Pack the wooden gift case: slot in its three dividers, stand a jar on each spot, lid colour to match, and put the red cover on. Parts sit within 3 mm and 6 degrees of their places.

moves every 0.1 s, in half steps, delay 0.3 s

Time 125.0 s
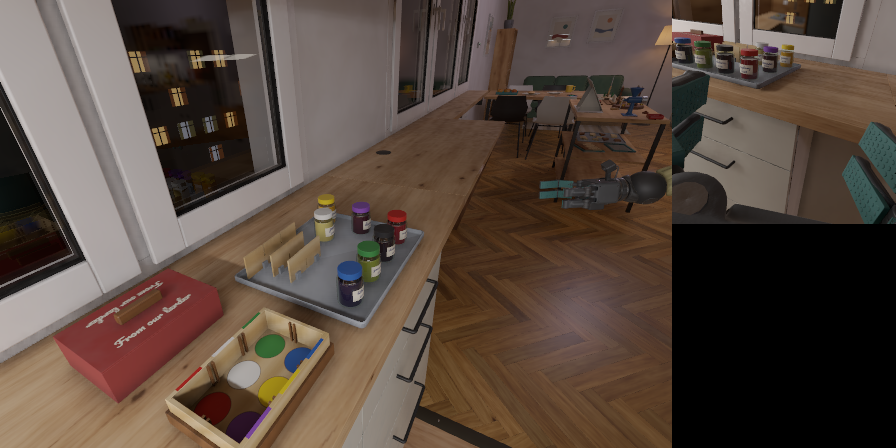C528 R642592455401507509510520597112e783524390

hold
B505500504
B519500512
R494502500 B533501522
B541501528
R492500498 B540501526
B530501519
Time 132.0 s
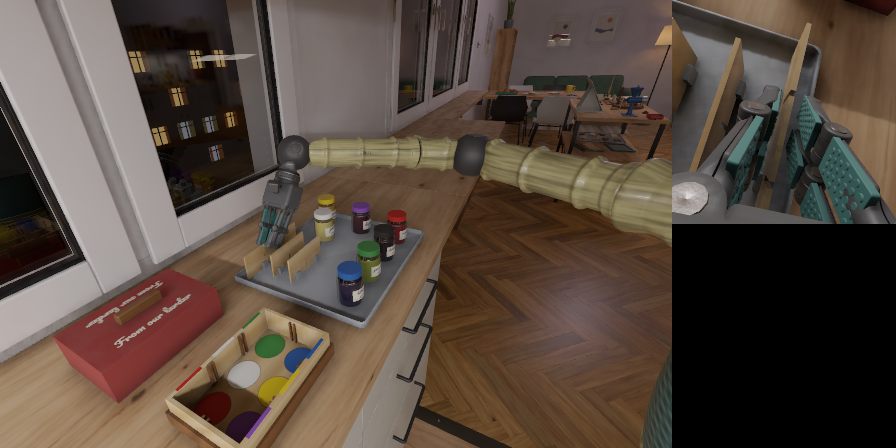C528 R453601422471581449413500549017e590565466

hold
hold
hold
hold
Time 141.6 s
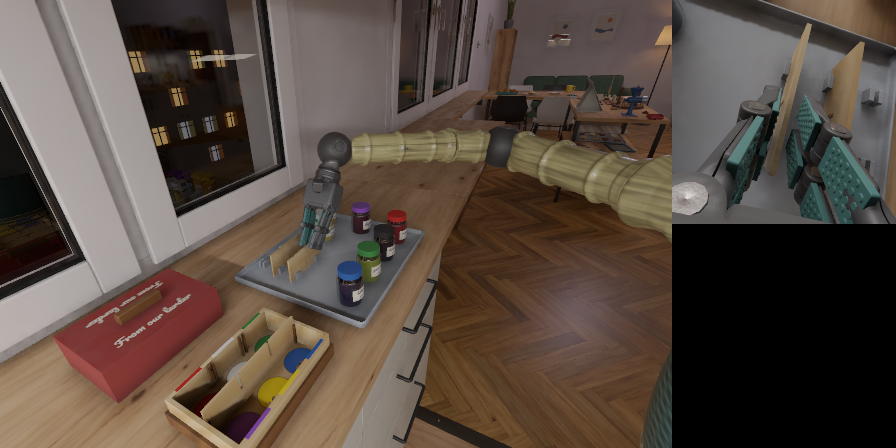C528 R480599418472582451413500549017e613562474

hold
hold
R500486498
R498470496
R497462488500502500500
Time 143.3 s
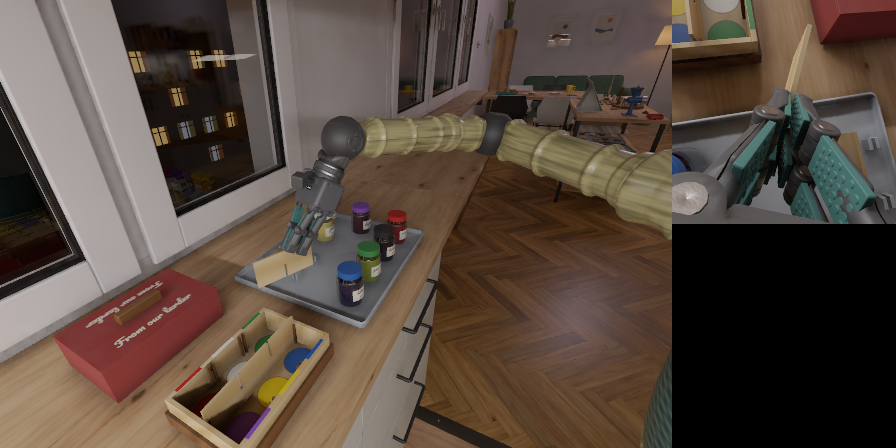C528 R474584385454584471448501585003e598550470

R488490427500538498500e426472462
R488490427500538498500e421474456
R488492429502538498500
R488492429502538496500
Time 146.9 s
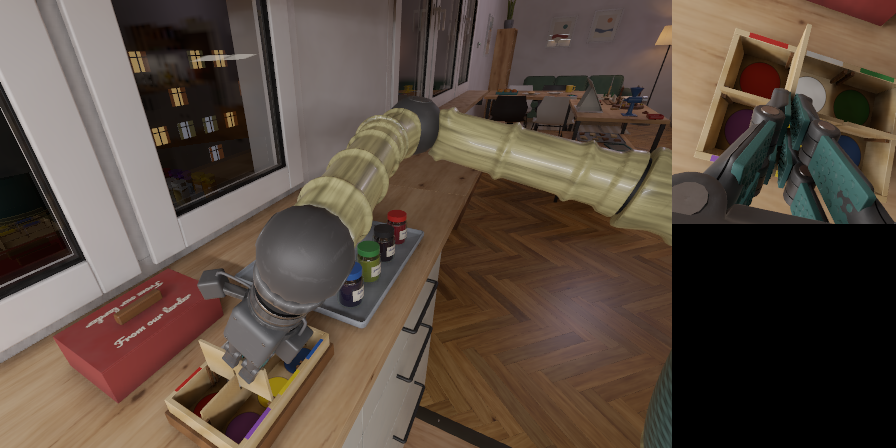C528 R465589323454585525548501588003e538534421

R504512498
R502514498
R500520500500500500500
R500524500
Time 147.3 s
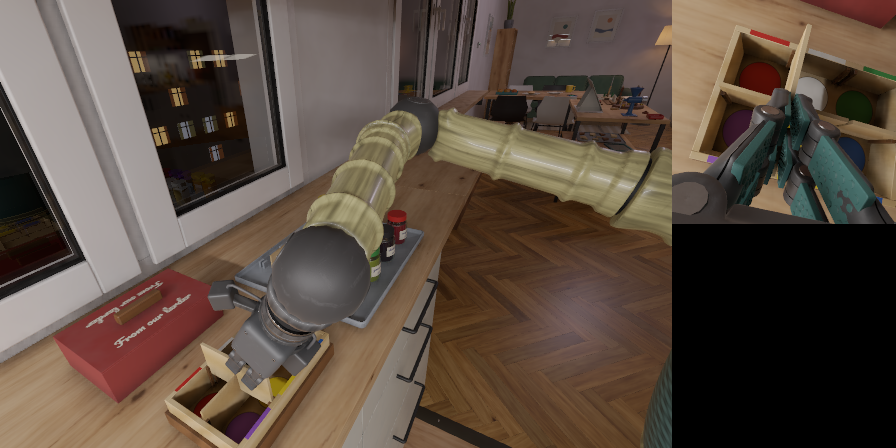C528 R466591322450582527549501587003e537535420

R500522500
R500518500
R500512500
R500508500
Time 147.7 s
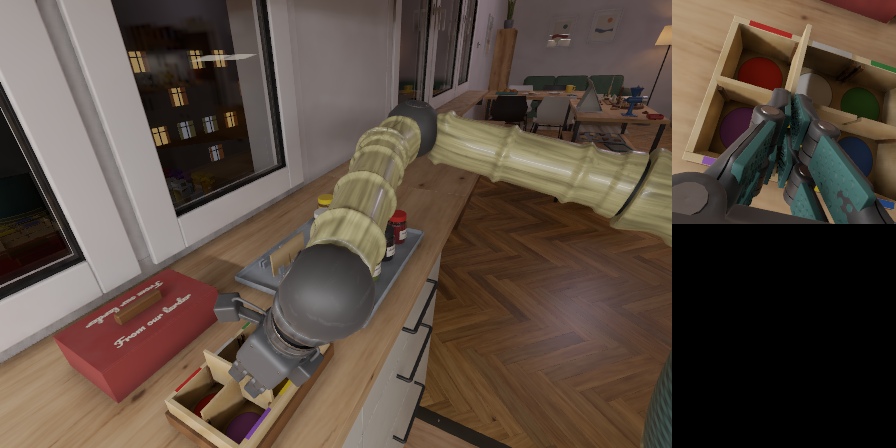C528 R466596322450582527548501587003e536537420

hold
hold
hold
hold
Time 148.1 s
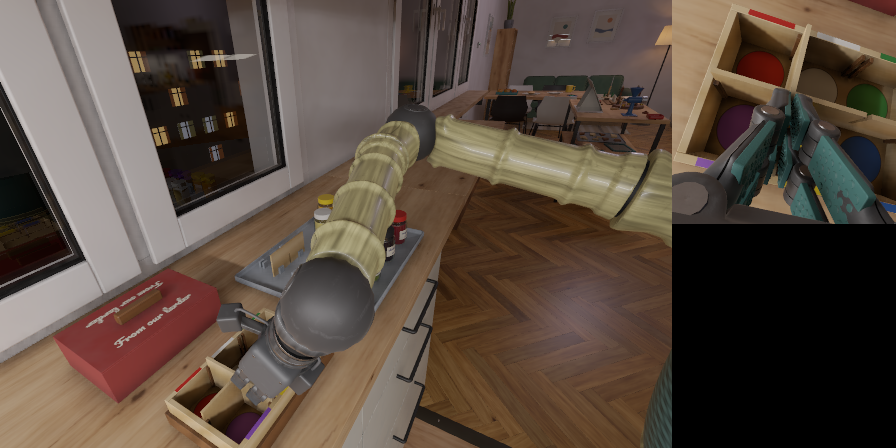C528 R466599322449582528548501587003e536538420

hold
R500502500
hold
hold
R500502500500500500510
R500502500500500500509
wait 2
R500492500
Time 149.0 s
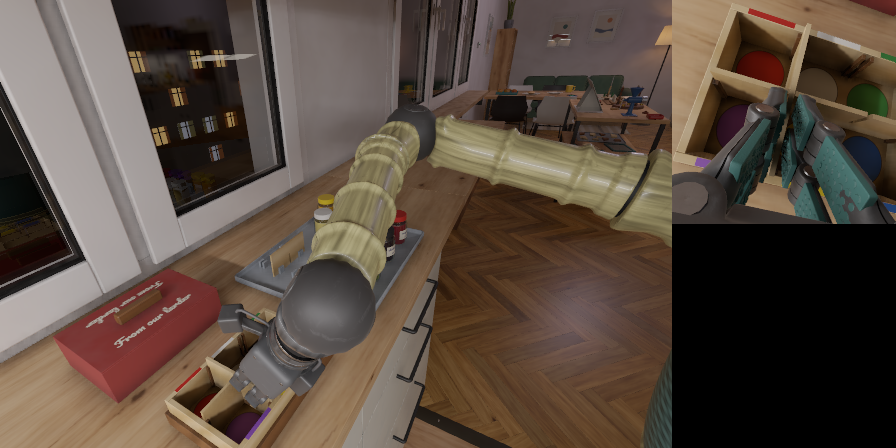C528 R466599322449582528549501587016e536538420

R500478500
R500466504
R501460510
R502462532500492500500
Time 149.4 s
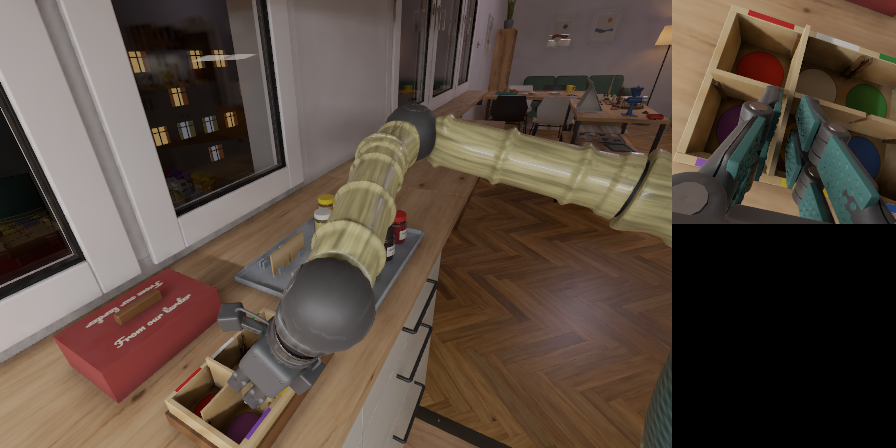C528 R466597323449582528549501587015e537537420

R504470562500482500500e552498565
R503478580500472500500
R503484582500466500500
R502486576500462500530
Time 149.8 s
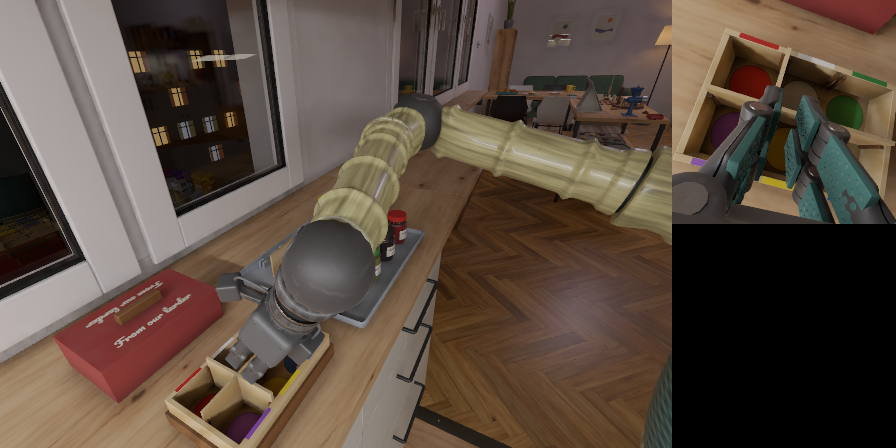C528 R466589330447582524543501590015e543534428

R502490574500462500500
R502492578500462502500
R504492578500462502500e588526569
R504492576500462500500e586526561
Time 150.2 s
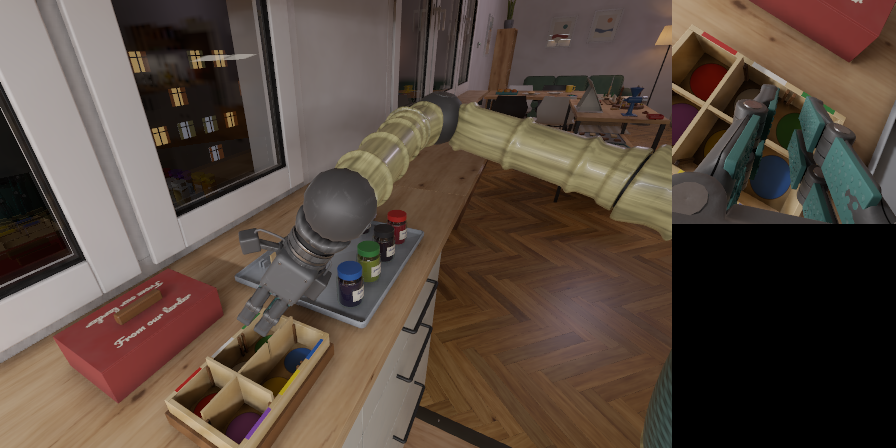C528 R466586347443582509516500599043e561536446

R502494576500462500500e583520553
R502494576500462500500e577524546
R502494576500462500500
R502496578500462500500
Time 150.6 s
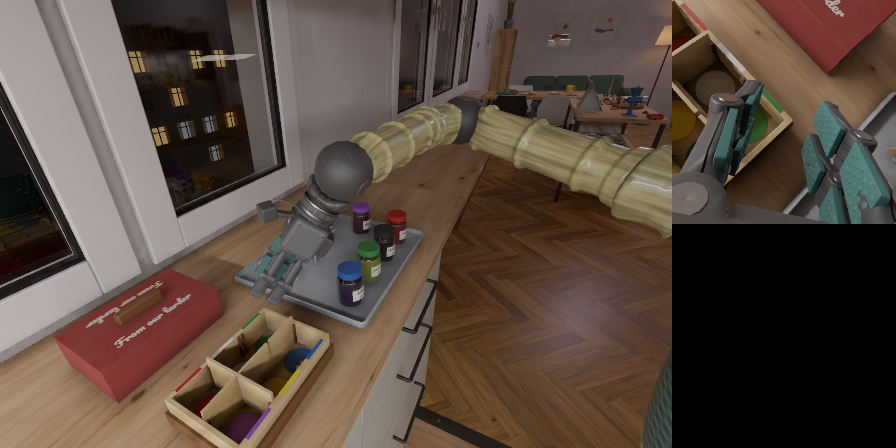C528 R467584365442581492487500599045e580540460

R502498578500460500500
R504498576500460500500
R504498576502462502500
R502500576502462502500e535524514
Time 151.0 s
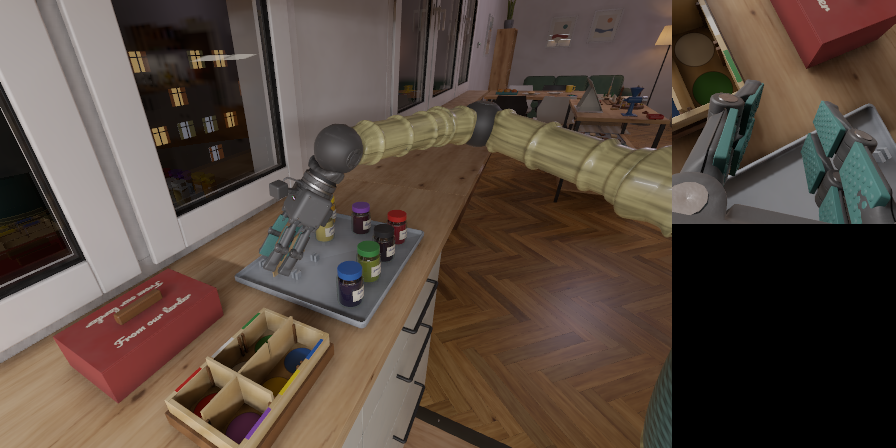C528 R467583382448582475458501591045e595545468

R502502576500462500500e521528509
R502504576500462500500e516526507
R504504578502462500500e508516504
R504508578502464500500e504514502
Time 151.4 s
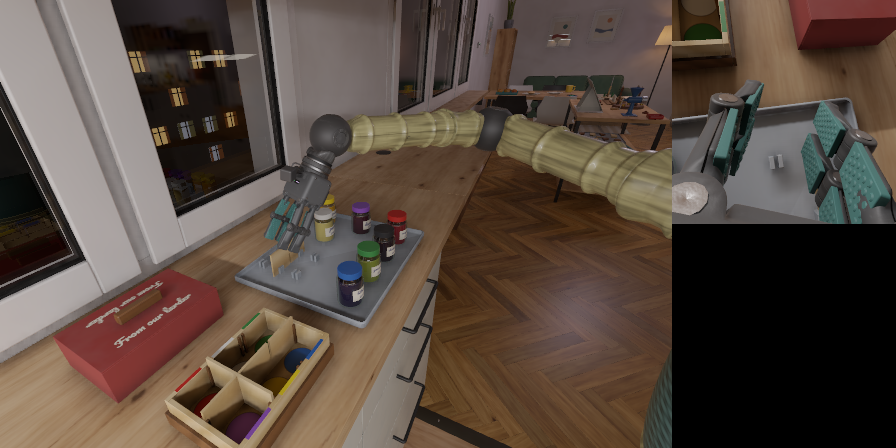C528 R468583399457581461433500575045e602550471

R503512580502468500500e498516500
R502518568502476500500
R502520544502488500500
R501516520502496500500
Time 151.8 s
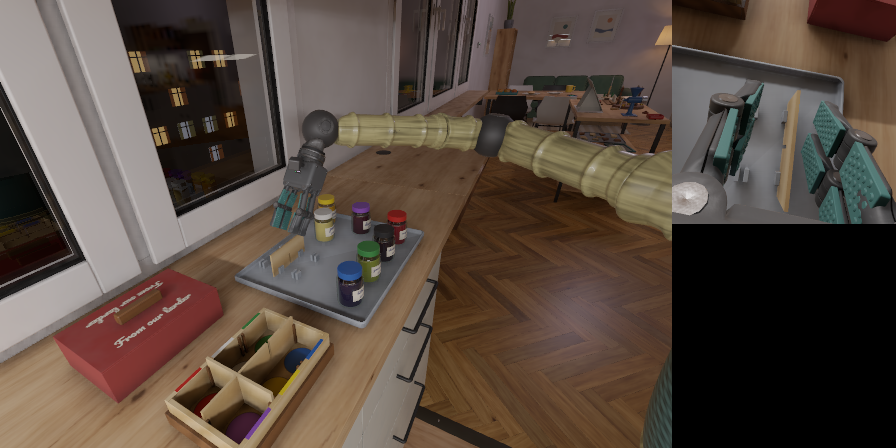C528 R469585418469581451416500554045e603554472

hold
hold
R500500498
hold
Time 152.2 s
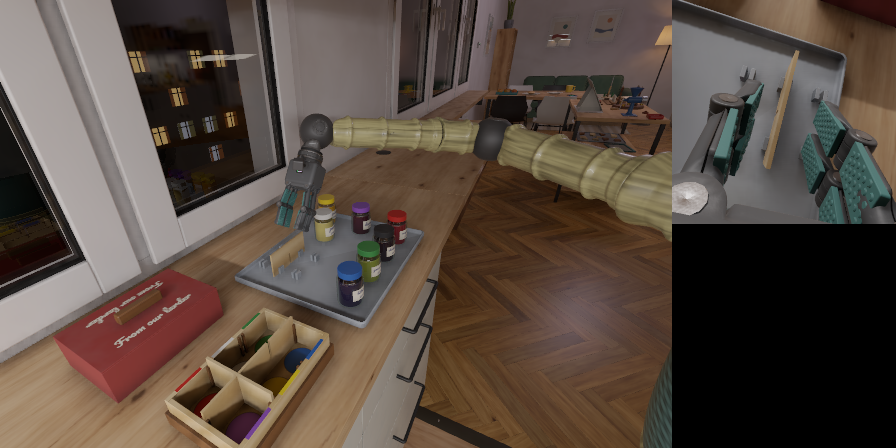C528 R469588424472582450413500549045e604556472

R500506500
R500516500
R500530500500500500472
R500542498
R500542498
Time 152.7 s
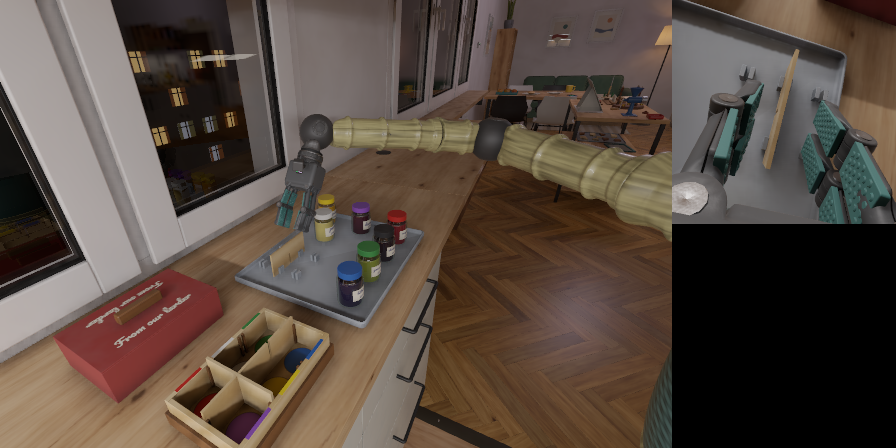C528 R469590424472582450413500549045e604556472

R500532498
R500518498
hold
hold
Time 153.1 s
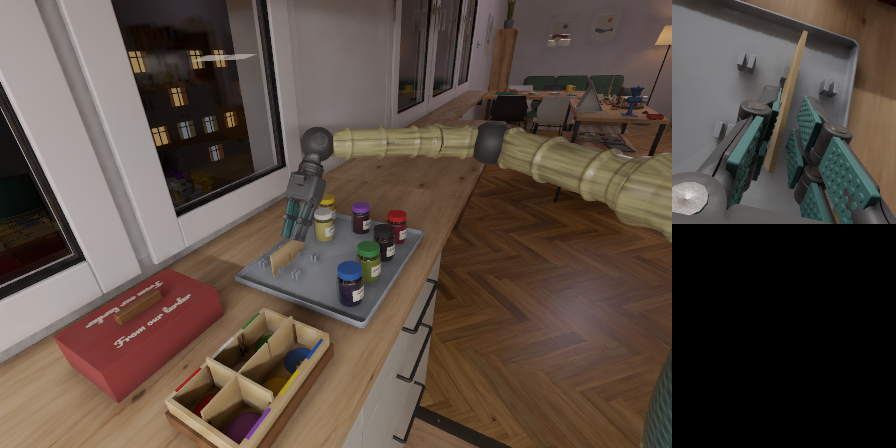C528 R469598424472582450413500549017e604559472

R500498498500500500483
hold
hold
hold
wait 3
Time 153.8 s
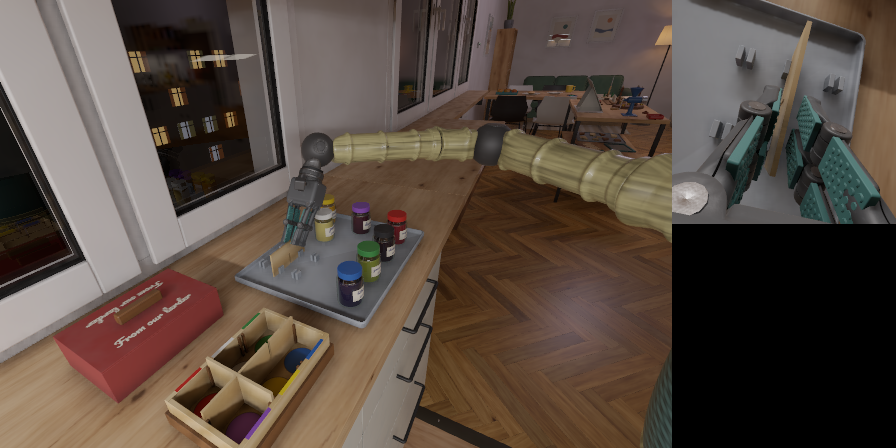C528 R469600424472582450413500549017e604559472

hold
hold
hold
hold
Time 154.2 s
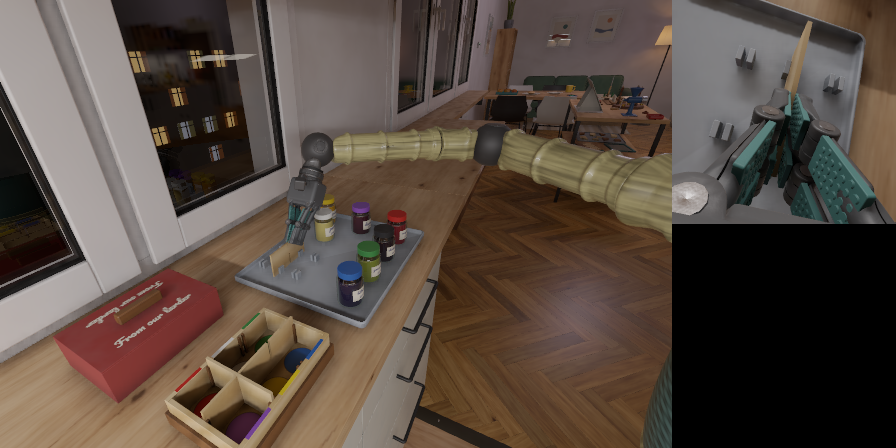C528 R469600424472582450413500549003e604559472

hold
R500498498
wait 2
R500484498
R502470496
R501460486500502500500
R501460474500506500500
R501464452500516500500
R502470434500528498500e506488502
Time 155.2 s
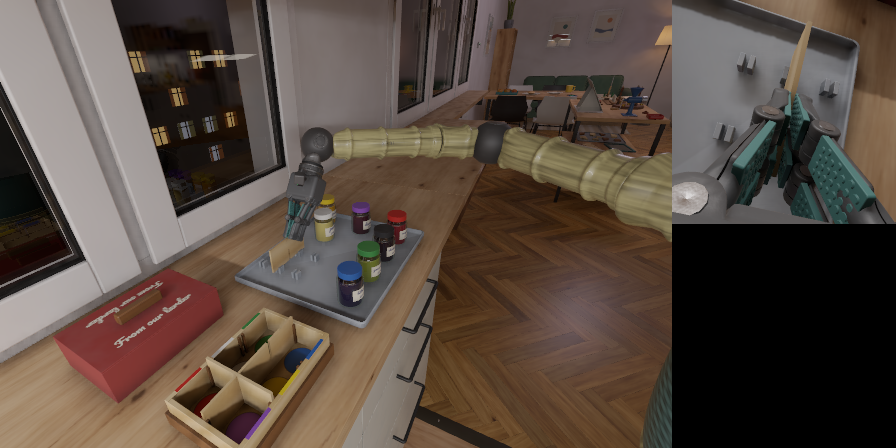C528 R469594423471582450413500549003e604557472

R502476430500534498500
R502480434500536498500
R502484434500536498500
R502486434500536498500
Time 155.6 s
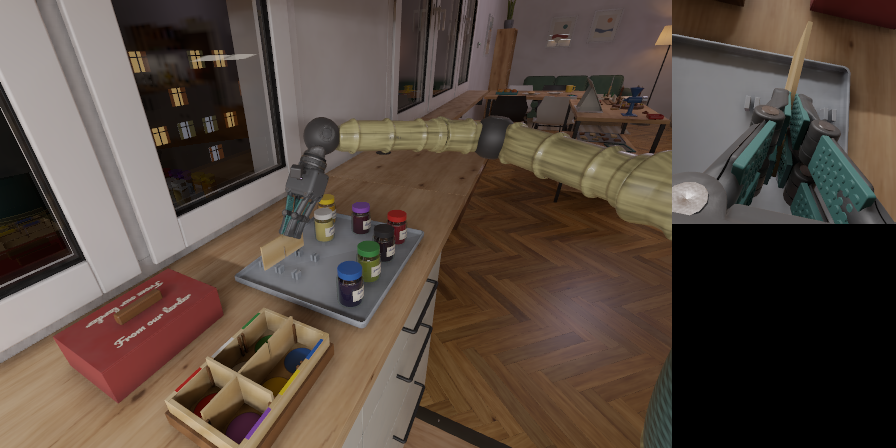C528 R469588410463582457424500565003e605554472

R502484434500536498500
R502486436500538498500
R502488436500538498500
R500486434500538498500e459478482
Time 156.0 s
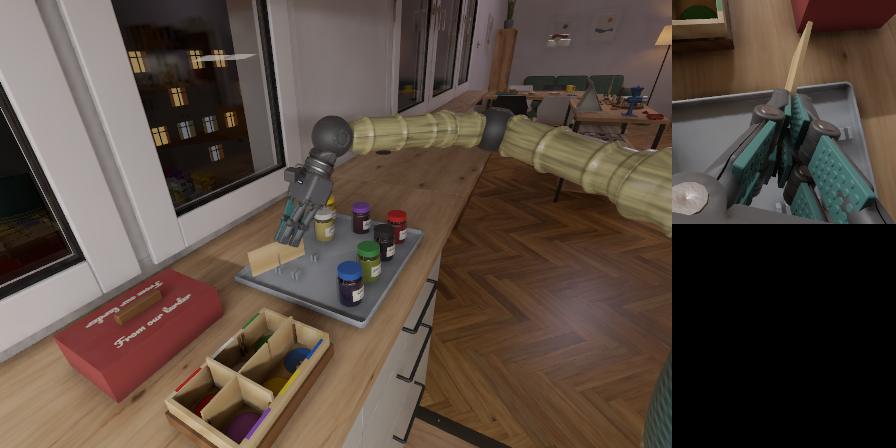C528 R470584396454583469445501584003e603548471

R500488434500536498500
R502490434500536498500
R504490436500538498500
R502490434502538498500
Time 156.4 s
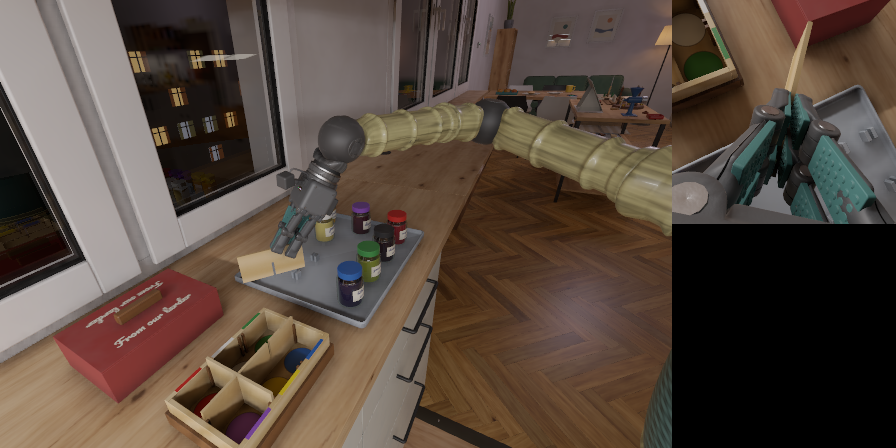C528 R470582382448583483471501596003e594542467

R502492434502538496500
R502492434500538496500e429472456
R502492434500538498500
R502494436502538498500
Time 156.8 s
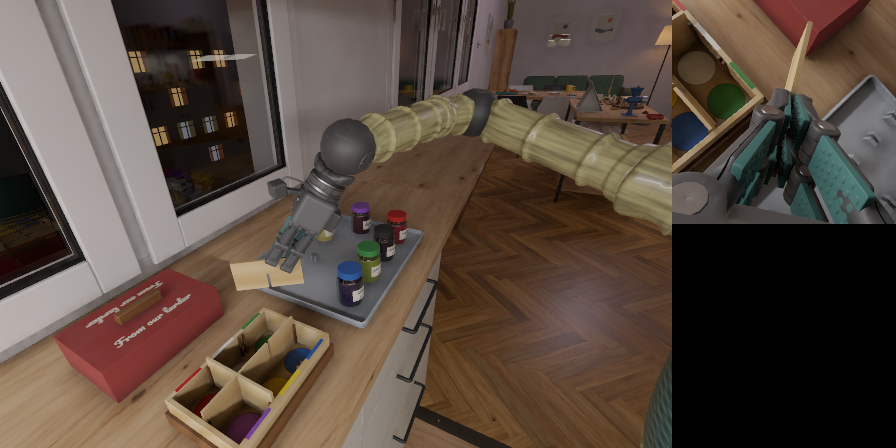C528 R471580368446584499500501600003e581534459

R504494434502536498500
R504496432500536498500
R502500430500534498500e426478430
R502504430500530498500e430484430
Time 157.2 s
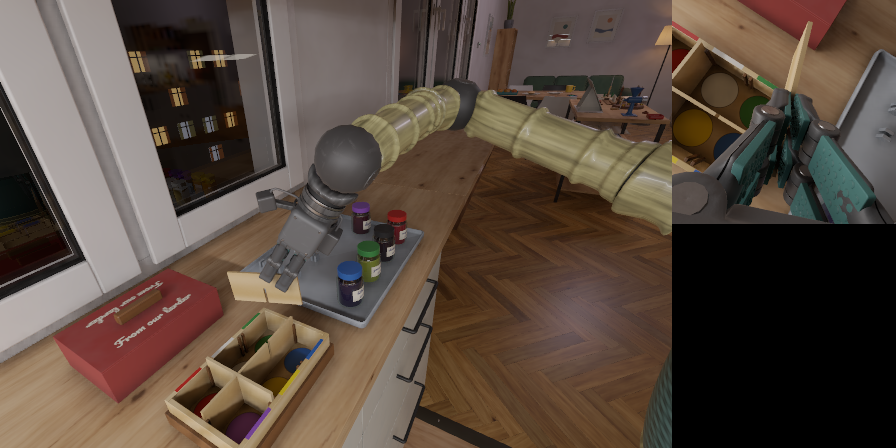C528 R472579353449585515528500596003e565527447

R503510446500520498500e451492449
R502512466e472500470
R501508486e487504487
R502502498500500500500
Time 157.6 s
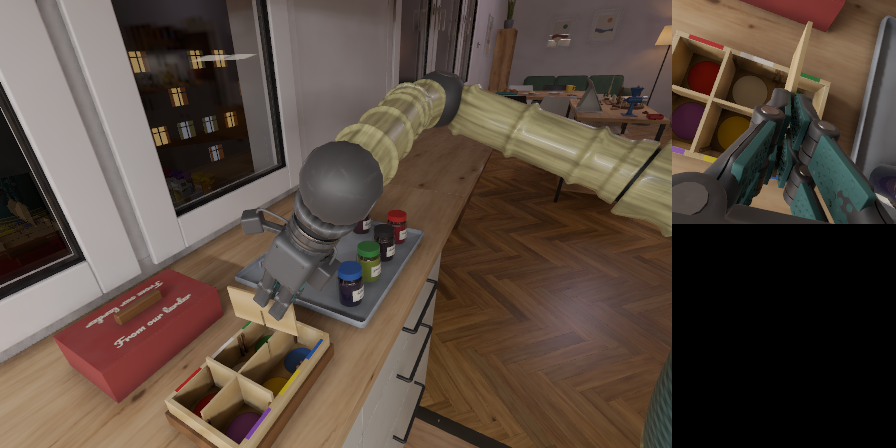C528 R473580339455586526549499587003e551523433

hold
hold
hold
hold
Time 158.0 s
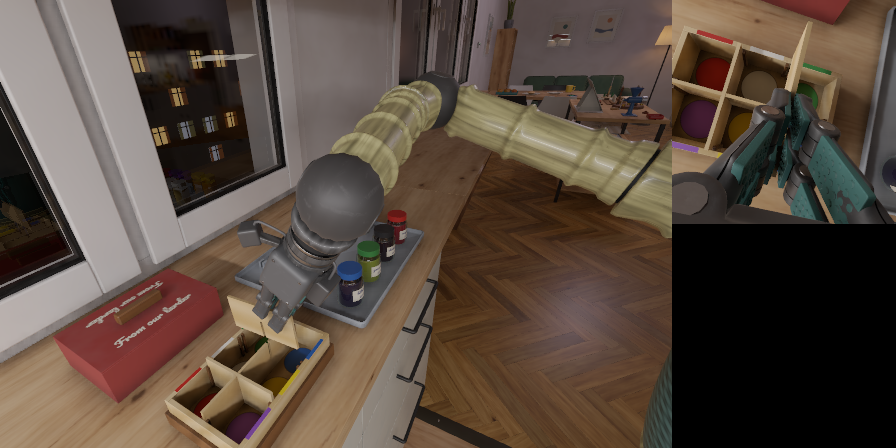C528 R473581337455586526549499587003e550524432

R500500498
R500502498
R500508500
R498514500
R498514500
R500512498
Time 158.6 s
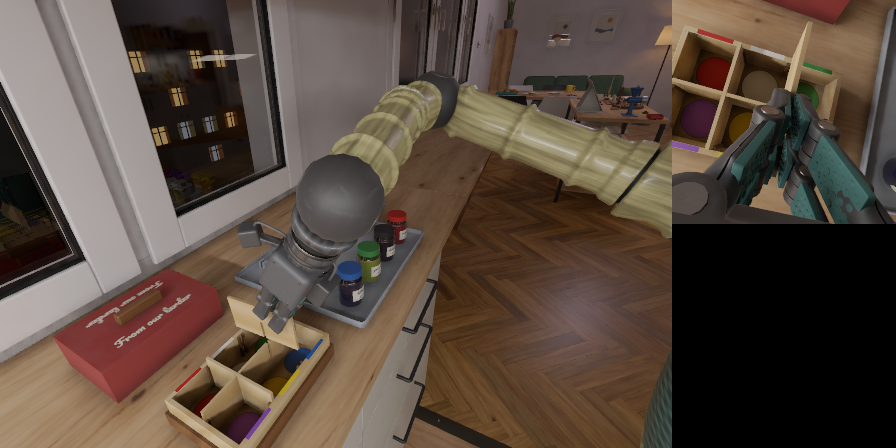C528 R473581337455586526549499587003e550524432

R502508500
R502506500
R502508500
R502510498
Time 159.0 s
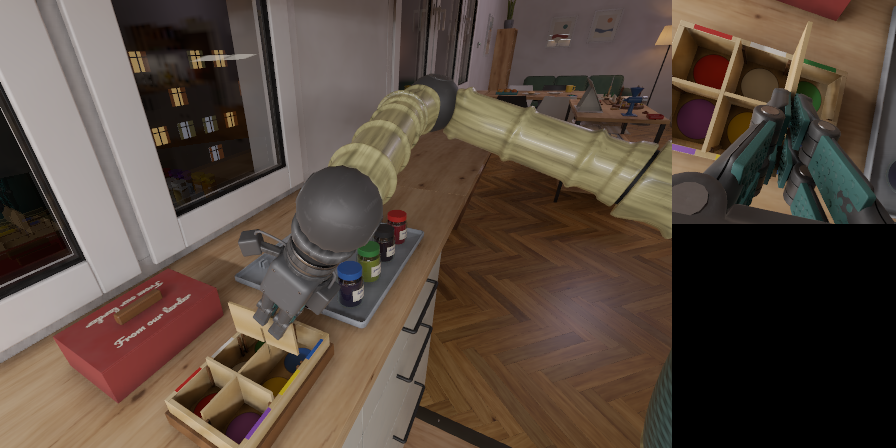C528 R473584337455586526549499587003e549525432

R502510498
R502510498
R498508500
R496506502500500498500
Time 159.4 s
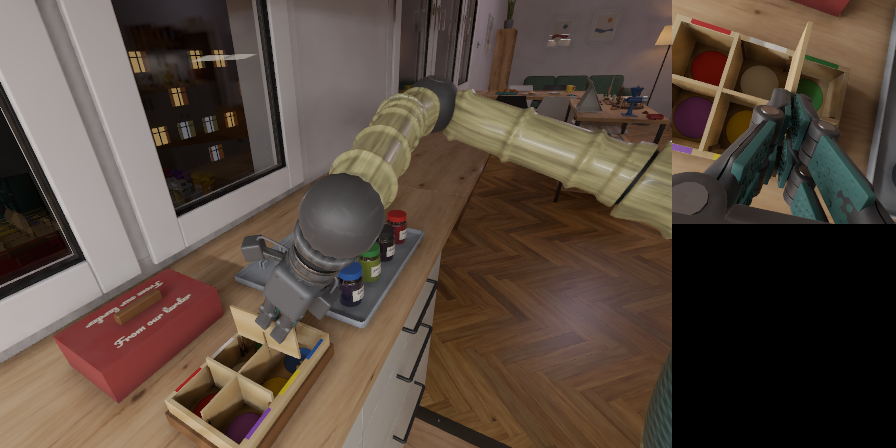C528 R473586337455586526549499587003e549526432

R496506500
R498508500
R500510500500500502500
R500512502500500502500
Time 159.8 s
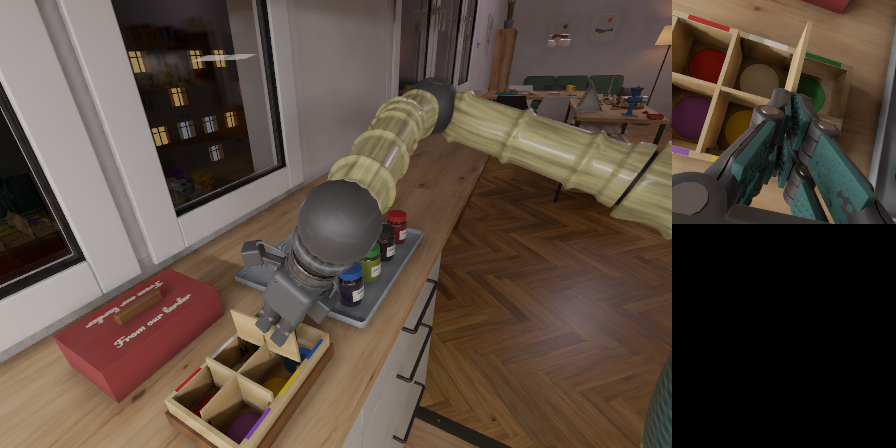C528 R473588337456586526549499587003e549527432

R502514500502500504500
R502514498504500506500
R504512496504500508500
R504512496504500506500
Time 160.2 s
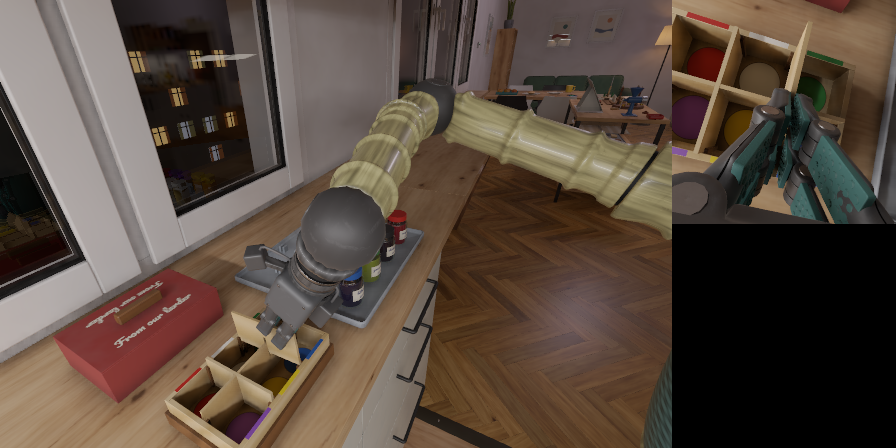C528 R473590337454585527549499587003e548528432

R502514498502500504500
R500516498
R502518500
R502522500
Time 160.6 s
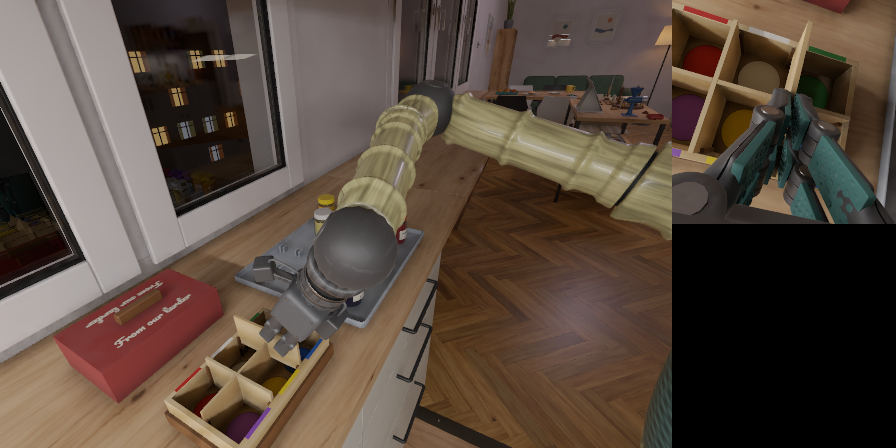C528 R474593337450582529549499587003e547528431

R500522498
R500520498e494518498
R500512500
R500506500
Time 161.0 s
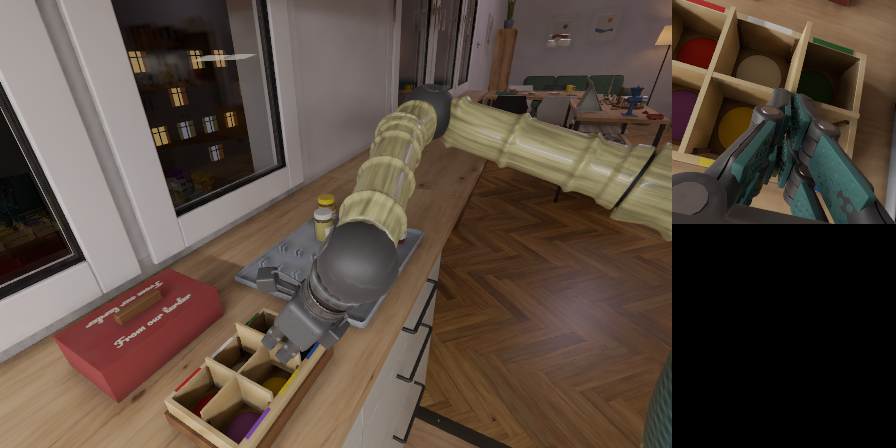C528 R474597337450582529549499587003e547531431

hold
hold
hold
R500500500500500500510
R500500500500500500509
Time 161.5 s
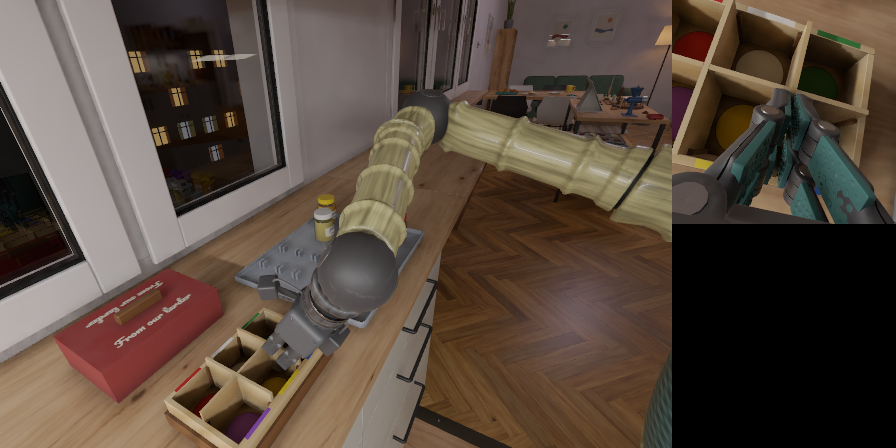C528 R474599337450582529549499587003e546532431

hold
hold
R500496498
R500484500
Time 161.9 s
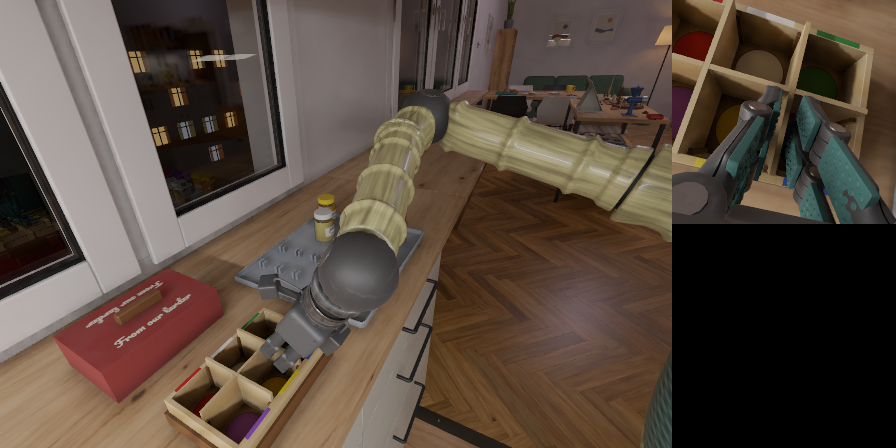C528 R474599337450581529549500587015e546532431

R500470502
R504458504
R513454519500496500500
R524458543500490500500
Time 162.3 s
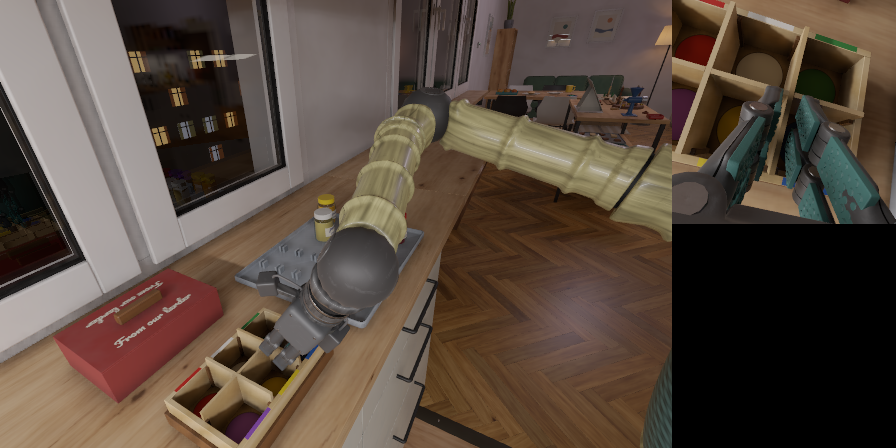C528 R474596337450582529549499587015e547530431

R538462564500484500540
R544464576500478498540e593502581
R546466577500476498540
R547472579500478498540
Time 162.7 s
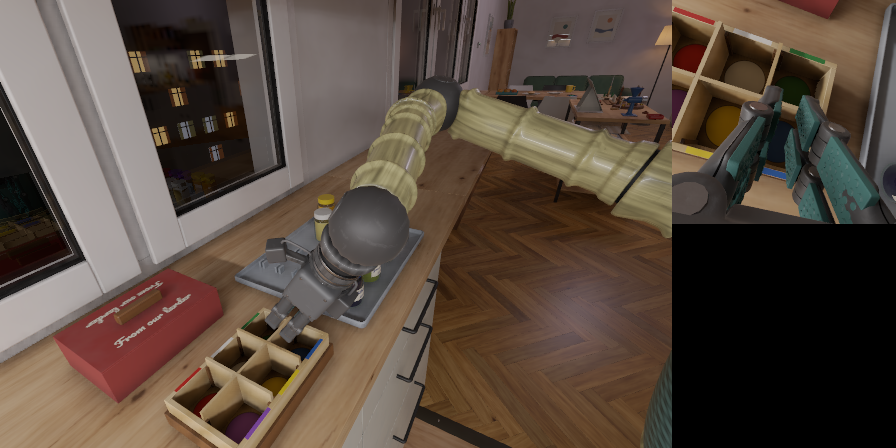C528 R479586346448581525543499590016e558526441

R549478581500478498518
R549482581500478500500
R549490579500478500500e618530559
R544500574500480498500e609532548
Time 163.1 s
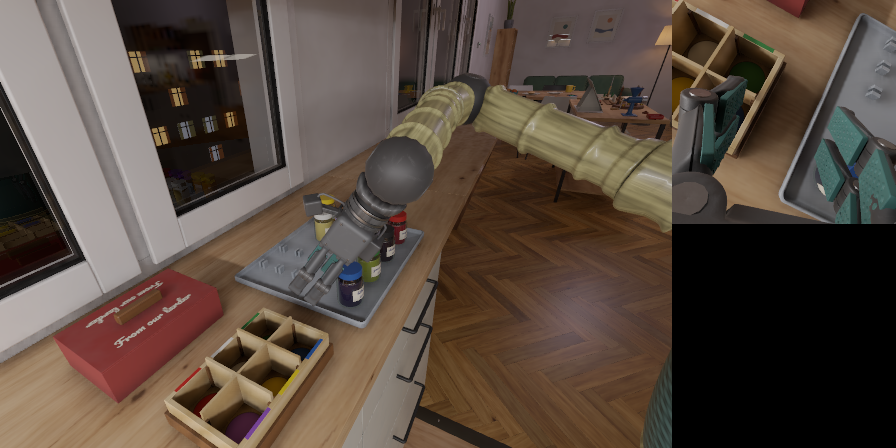C528 R489580364445582515526499597074e582528459

R531510554500486498500e582528533
R518516529
R507516510
hold
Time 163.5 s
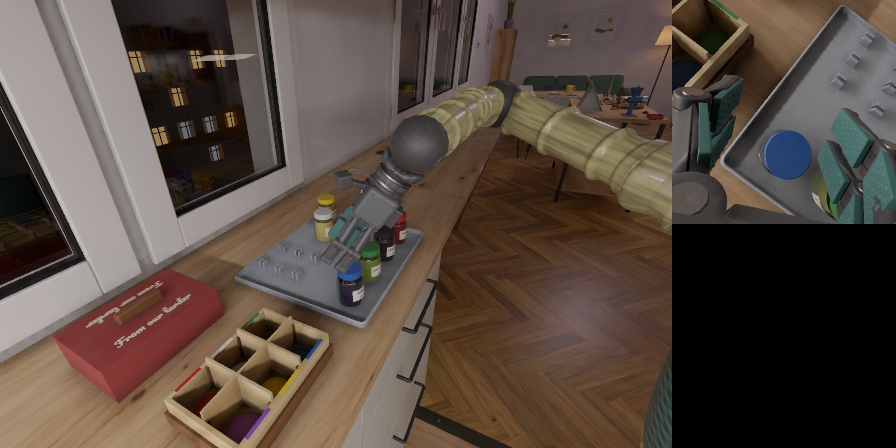C528 R499580379444582507511499599074e606534470

R500500500
hold
hold
R498508498
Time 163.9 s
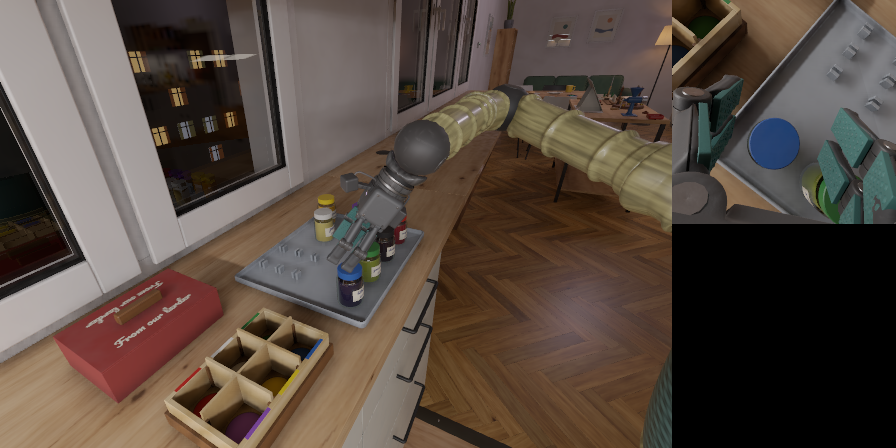C528 R499582381444583507511499599074e608535471

R498518500500500500489
R498530500
R500534500
R500530500
